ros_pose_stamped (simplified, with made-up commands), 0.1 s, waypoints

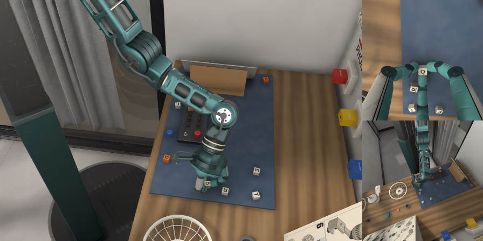R 230 -407 26, 0 0 -100, 90 44 0, 18, tips 0 -17 152, 15 9 152, -14 8 152. Base. Camera -122 -846 932, 34 57 -75, 85 -53 -1
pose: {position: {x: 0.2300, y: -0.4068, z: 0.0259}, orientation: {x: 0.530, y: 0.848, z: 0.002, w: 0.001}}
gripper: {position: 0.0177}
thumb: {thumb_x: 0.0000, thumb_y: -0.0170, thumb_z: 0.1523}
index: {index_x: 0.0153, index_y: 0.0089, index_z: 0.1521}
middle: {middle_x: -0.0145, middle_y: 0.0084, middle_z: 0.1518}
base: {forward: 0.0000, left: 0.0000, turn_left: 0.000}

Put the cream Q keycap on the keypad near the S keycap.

pose: {position: {x: 0.2298, y: -0.4065, z: 0.0265}, orientation: {x: 0.530, y: 0.848, z: 0.002, w: 0.001}}
gripper: {position: 0.0027}
thumb: {thumb_x: 0.0000, thumb_y: -0.0122, thumb_z: 0.1504}
index: {index_x: 0.0088, index_y: 0.0046, index_z: 0.1490}
middle: {middle_x: -0.0108, middle_y: 0.0066, middle_z: 0.1501}
base: {forward: 0.0002, left: 0.0000, turn_left: 0.000}
